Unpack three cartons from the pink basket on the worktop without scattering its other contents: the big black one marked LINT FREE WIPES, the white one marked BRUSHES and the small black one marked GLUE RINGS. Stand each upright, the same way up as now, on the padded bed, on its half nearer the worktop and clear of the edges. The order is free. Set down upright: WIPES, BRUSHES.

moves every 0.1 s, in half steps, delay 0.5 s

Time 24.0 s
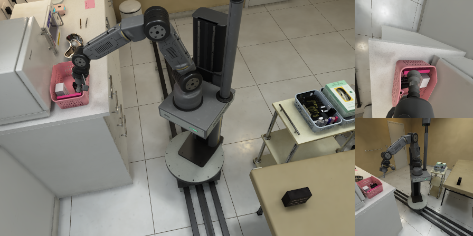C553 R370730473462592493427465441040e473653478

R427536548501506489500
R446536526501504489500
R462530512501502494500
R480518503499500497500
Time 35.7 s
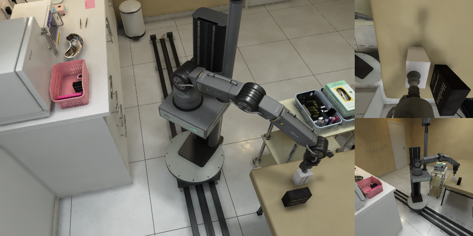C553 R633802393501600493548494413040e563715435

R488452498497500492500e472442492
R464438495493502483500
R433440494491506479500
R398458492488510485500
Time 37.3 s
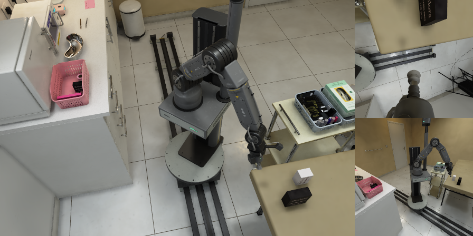C553 R573780389519593469525465410040e530666444

R376470500500520504500
R372470503499520506500
R375470506501520507500
R375470509501520507500e455486542
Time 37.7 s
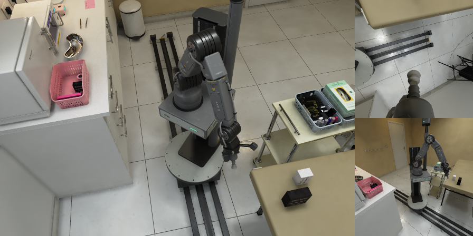C553 R544774388515592463514461409040e516658450

R375468511501522507500
R373468514501522507500
R375468518502522505500
R373468521502522505500
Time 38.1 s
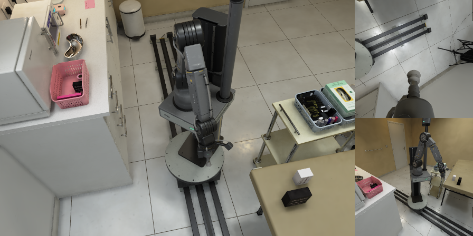C553 R520769388507592461503461408040e503653458

R376468525501522507500
R379466529501522507500
R380466534503522506500
R379466540503522506500
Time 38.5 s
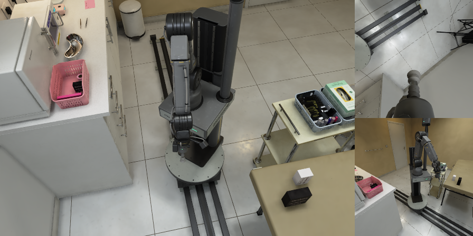C553 R489761391495592462489461408040e495650467

R384468548503522506500
R387468556502522505500
R392468563502522505500
R396468572503522506500
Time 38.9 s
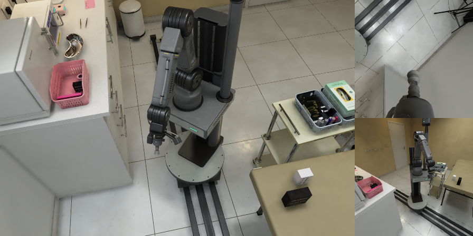C553 R465754396486592463477461411040e494649474

R403470578505522507500
R408472585504522505500
R412470589504522505500
R418472595504520505500
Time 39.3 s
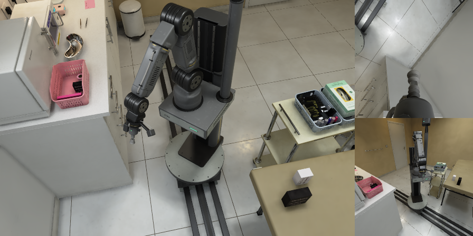C553 R439747407477592468464462415040e493649477

R421474599504520505500
R422474601505520503500
R425476603505520503500
R427480604505520503500
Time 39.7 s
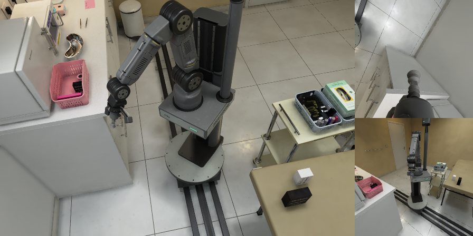C553 R415740426468592476450463422040e492648480

R428482607505518503500
R428486607506518501500
R430490608504518500500
R431494609505518498500
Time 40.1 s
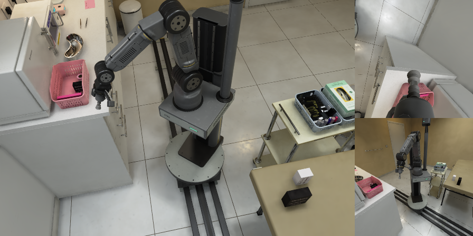C553 R397733448463592485439464429040e490649482

R433498609505516496500
R435502610505516496500e432524514
R437508611505516496500
R436514609503514490500
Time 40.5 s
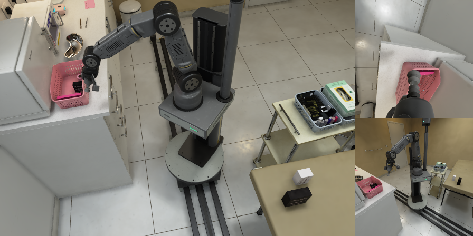C553 R381730472461592494430466437040e482650482

R435524588501510485500
R439536560500508479500
R452538536500504479500
R467532515499502484500
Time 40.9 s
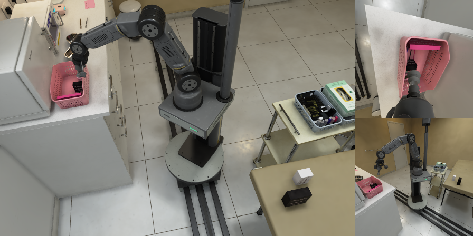C553 R366730497463593501422470446040e468654483

R484520505498500490500
hold
R498500499
hold
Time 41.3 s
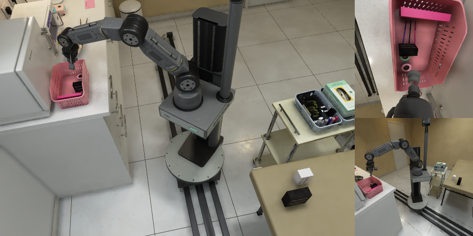C553 R353736514477597504414481452040e448666488

hold
hold
R503518499498500495500
R505542498498500487500
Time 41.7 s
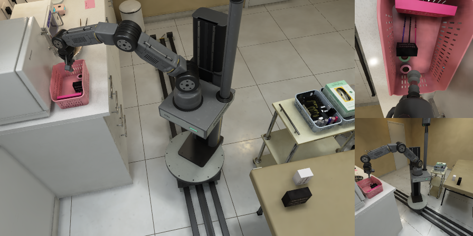C553 R350740515483598503413487452040e440673489

R505564498497500480500
R507574499495500479460
R505572498497500485500
R504560500498500490500
R503544499
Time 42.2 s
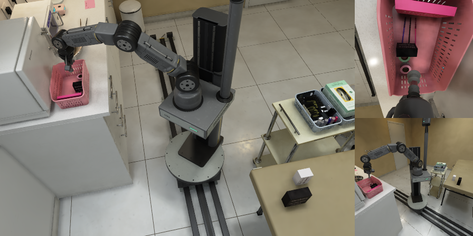C553 R350740515483599503413487452040e440674489

R500528500
R500514500
hold
hold
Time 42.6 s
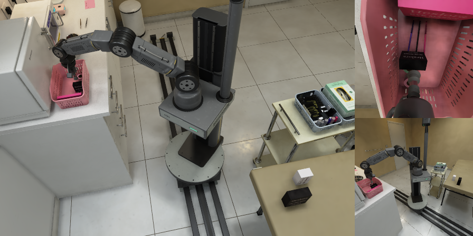C553 R351756515498600500412498452040e433682491

R500486500
R500466500
R500442500
R500426500
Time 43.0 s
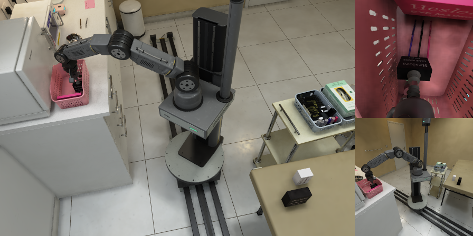C553 R351762515500600500412500452000e431685491

R503414499502500505500
R505408498502500513500
R511414497503500520500
R513428498506500528500
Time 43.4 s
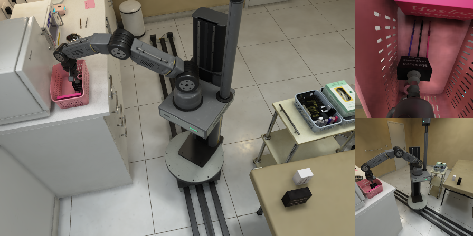C553 R351759515500600500412500452000e432684491

R514440499506500528500
R512450499505500525500
R507464499504500518500
R505476498502500513500
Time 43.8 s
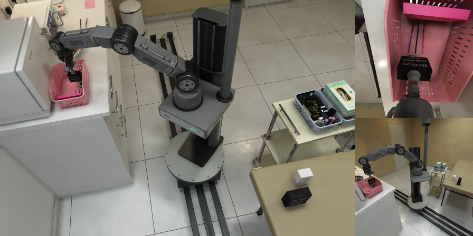C553 R352741514495600501412496452000e437676490

R503488499
hold
hold
R509502482499498502500
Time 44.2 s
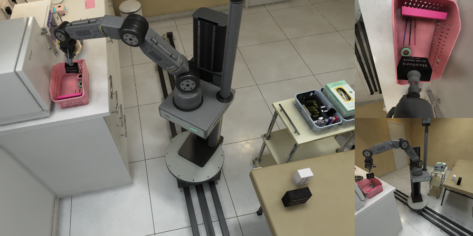C553 R355727514475597505415480452000e450665488

R521502464498496504500
R535500442498492504500
R546500425498490504500
R557502408497486505500
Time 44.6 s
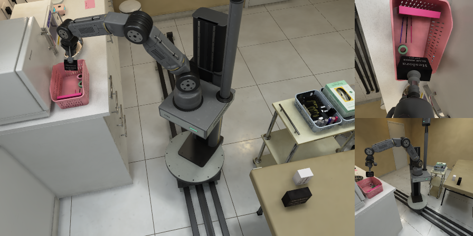C553 R356723514469595506416476451000e453662487

R563504398495484504500
R568508393495484504500
R569510391495484504500
R569512391496484503500
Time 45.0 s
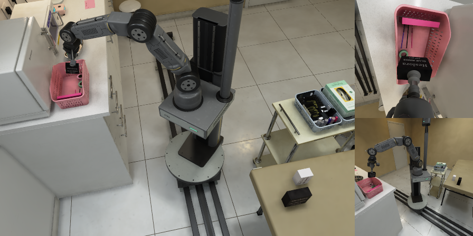C553 R360724506467594504418474449000e459658485

R568516393496482503500
R568518393496482503500
R569520394496482500500
R568524396496482500500
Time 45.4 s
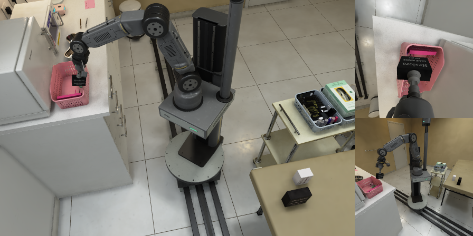C553 R371725488464593498425470442000e475652482

R570528397496480498500
R572530398495480497500
R573534400495480497500
R577536405496478495500
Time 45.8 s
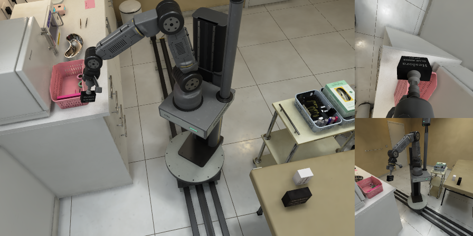C553 R389728461461592490435465432000e487649482

R583538411496478495500
R587540417496478495500
R591540421496478495500
R596540429496478495500
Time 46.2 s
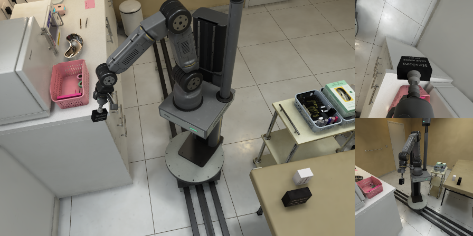C553 R404734438464592482445464425000e491648482

R602542436496478495500
R607544443497478494500
R609544451498478495500
R613544458498478495500
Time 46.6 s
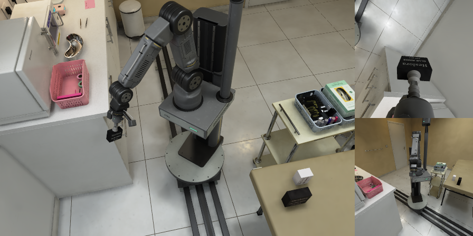C553 R420742420469592475456463418000e491649479

R614544463498478495500
R615544466498478495500
R618542469498478495500
R620540475498478495500
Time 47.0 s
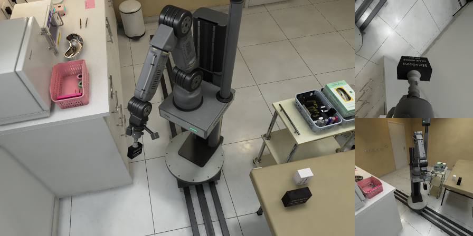C553 R445752403479592467470462413000e491649474

R620538478498478495500
R621538480499478493500
R623538481499478493500
R622536483498478495500
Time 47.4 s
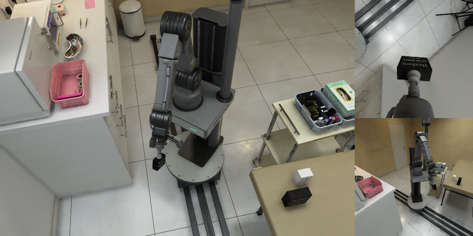C553 R470762395488592463484462409000e492650468

R624534488498478495500
R624532493501478494500
R624530493501480494500
R625528494500480496500
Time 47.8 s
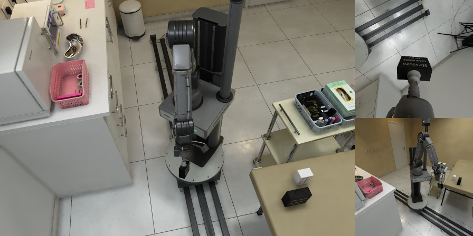C553 R496771389498592462498461408000e498653458

R625528494501480498500
R624526496504482500500
R625526498507482499500
R626524501509482500500e549538476
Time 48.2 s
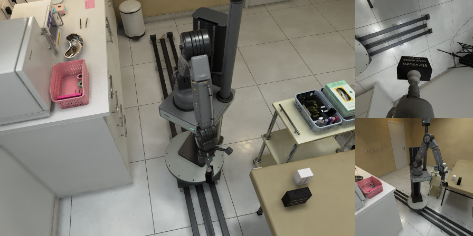C553 R524778386508592462512461409000e510657449

R625522503510484503500e547540475
R624520504511484506500
R626520505514484507500
R622524505516486508500
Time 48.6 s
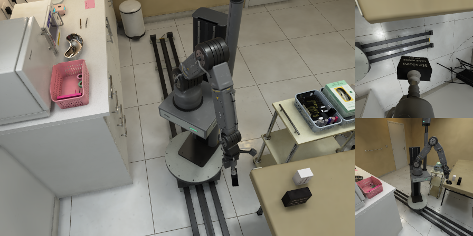C553 R551785385515593465524463410000e525664443

R611532504518488509500
R581548500522492514500
R548562496522494518500
R522564493517498516500
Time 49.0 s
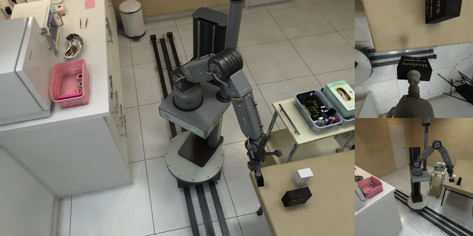C553 R580790386516595475537470412000e536673438

R508556497511500510500
R501542498
R501526498
R500512500
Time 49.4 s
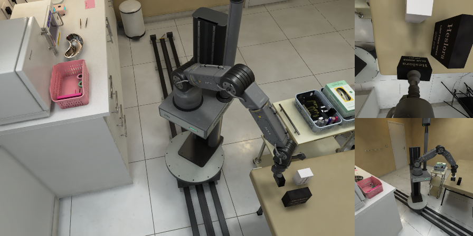C553 R603798386509599490546487412000e548690432

R500508500500500500500
hold
hold
R500506500500500500530
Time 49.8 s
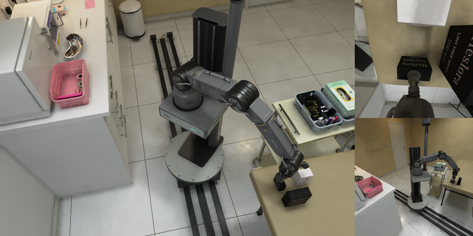C553 R606810386500600500548500412000e553704428

hold
hold
hold
hold
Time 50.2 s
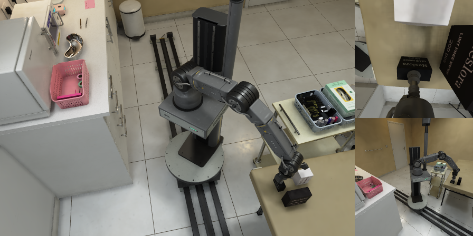C553 R606811386500600499548499412000e553705427

hold
R500492500
R500478500498500499500
R500460500494500494500
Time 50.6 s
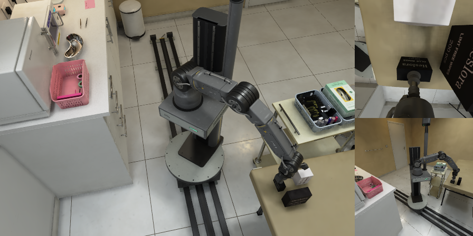C553 R606811386500600500548500412040e553706427

R500444500489500487500
R496430503484500483500
R494416503483500482500e461416527
R493408505482500482500
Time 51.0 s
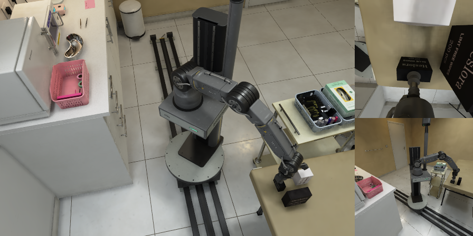C553 R606811386500600500548499412040e553705427

R492408507484500483500
R494414508485500485500
R494426508489500487500
R494444506491500491500
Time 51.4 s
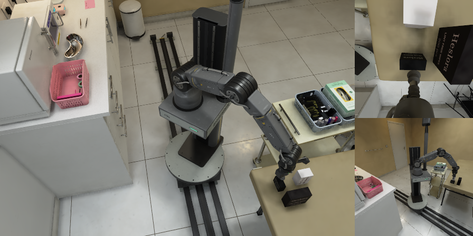C553 R606799386509599492547488413040e549693431

R496462503495500493500
R499478502496500495500
R500490500
hold
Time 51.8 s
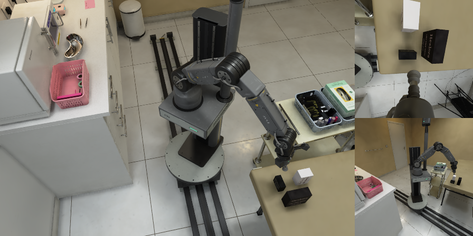C553 R604782387520596480545473415040e541676439

hold
hold
hold
hold
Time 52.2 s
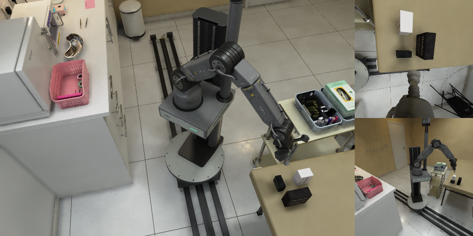C553 R603770388527593474543464417040e536669444

hold
hold
hold
hold
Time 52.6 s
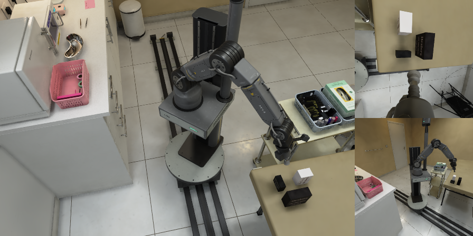C553 R603770388527593474543464417040e536669444

hold
hold
hold
hold
